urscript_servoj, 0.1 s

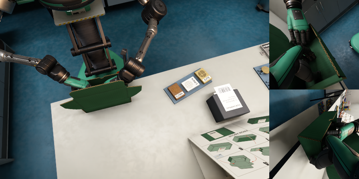R joints 54 45 -61 111 50 -52 -48, 535 -71 880, 66 -12 -74, -1 99 -17, 22, tips 16 32 123, 20 71 125, 4 67 124, -13 66 121, -28 67 109. L joints 63 32 -56 80 89 -76 -56, 526 72 867, 1 1 -100, 2 100 1, 43, tips 15 -18 124, 21 -76 125, 4 -76 125, -12 -76 122, -27 -78 109. Torso joints 251. Base. Camera 844 94 1565, -39 10 -92, 29 96 -2
servoj([0.9425, 0.7802, -1.0631, 1.9312, 0.8701, -0.9054, -0.8412]) # right
rq_move(197) # right
set_thumb([0.016, 0.032, 0.123]) # right
set_index([0.020, 0.071, 0.125]) # right
set_middle([0.004, 0.067, 0.124]) # right
set_ring([-0.013, 0.066, 0.121]) # right
set_little([-0.028, 0.067, 0.109]) # right
servoj([1.0910, 0.5507, -0.9821, 1.3916, 1.5452, -1.3181, -0.9763]) # left
rq_move(141) # left
set_thumb([0.015, -0.018, 0.124]) # left
set_index([0.021, -0.076, 0.125]) # left
set_middle([0.004, -0.076, 0.125]) # left
set_ring([-0.012, -0.076, 0.122]) # left
set_little([-0.027, -0.078, 0.109]) # left
set_torso([0.251])
set_base([0.000, 0.000, 0.0000])

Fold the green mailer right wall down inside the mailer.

servoj([0.9100, 0.8139, -1.0355, 1.9168, 0.9509, -0.8106, -0.8806]) # right
rq_move(239) # right
set_thumb([0.017, 0.043, 0.120]) # right
set_index([0.020, 0.059, 0.123]) # right
set_middle([0.004, 0.066, 0.123]) # right
set_ring([-0.013, 0.064, 0.121]) # right
set_little([-0.028, 0.066, 0.109]) # right
servoj([1.0896, 0.5432, -0.9999, 1.3759, 1.5231, -1.3178, -0.9777]) # left
rq_move(138) # left
set_thumb([0.015, -0.017, 0.124]) # left
set_index([0.021, -0.078, 0.127]) # left
set_middle([0.005, -0.076, 0.125]) # left
set_little([-0.027, -0.079, 0.109]) # left
set_base([0.000, 0.000, -0.0001])
